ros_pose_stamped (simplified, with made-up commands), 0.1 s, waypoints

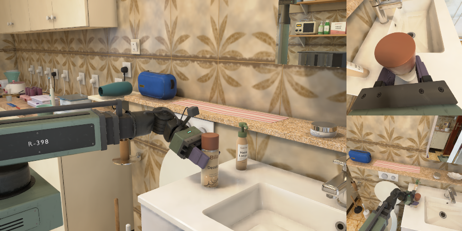R 513 -265 969, 18 -87 -45, -98 -20 0, 46. Base. Camera -111 -835 1287, 64 73 -23, 75 -66 -1
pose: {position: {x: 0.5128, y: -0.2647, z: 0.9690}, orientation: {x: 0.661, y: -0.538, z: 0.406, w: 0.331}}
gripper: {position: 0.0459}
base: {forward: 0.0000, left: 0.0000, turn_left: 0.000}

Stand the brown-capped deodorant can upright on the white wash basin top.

pose: {position: {x: 0.5124, y: -0.2648, z: 0.9691}, orientation: {x: 0.661, y: -0.538, z: 0.404, w: 0.331}}
gripper: {position: 0.0759}
base: {forward: 0.0000, left: -0.0004, turn_left: 0.000}
